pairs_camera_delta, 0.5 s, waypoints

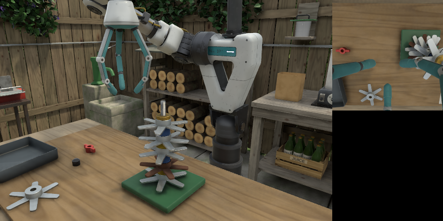R -105 -57 630, 0 96 30, 33 28 -90, 50, tips 0 -32 200, 27 16 200, -27 16 200. Base. Camera 376, -1 -96 -29

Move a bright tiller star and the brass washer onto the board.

position x=+98 y=+15 z=-80 rotation rx=-0.1 ry=+0.0 rz=-0.1 grip=-1 thumb thumb_x=+0 thumb_y=+0 thumb_z=+0 index index_x=+0 index_y=+0 index_z=+0 middle middle_x=+0 middle_y=+0 middle_z=+0
